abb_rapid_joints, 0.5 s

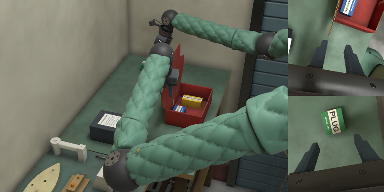R joints 47 34 -28 55 47 -74 -13, 1005 -553 909, 32 6 -95, 21 -98 1, 70. L joints 54 21 -68 105 58 -86 4, 695 -122 1010, 9 -29 -95, -94 -34 2, 34. Torso joints 855. Camera -6 1067 1902, 47 -69 -55, -83 -56 0
T_ROB_R: MoveAbsJ [47.2,34.3,-28.1,54.5,46.9,-74.0,-13.1], vmax, fine, tool0;
T_ROB_R: g_MoveTo 69.8;
T_ROB_L: MoveAbsJ [53.9,20.7,-67.9,105.1,58.1,-86.3,3.8], vmax, fine, tool0;
T_ROB_L: g_MoveTo 34.3;
Set_torso [854.5];

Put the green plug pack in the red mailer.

T_ROB_R: MoveAbsJ [47.1,34.4,-28.1,54.8,46.9,-74.0,-13.0], vmax, fine, tool0;
T_ROB_L: MoveAbsJ [55.9,20.3,-67.4,102.2,62.1,-86.4,-3.8], vmax, fine, tool0;
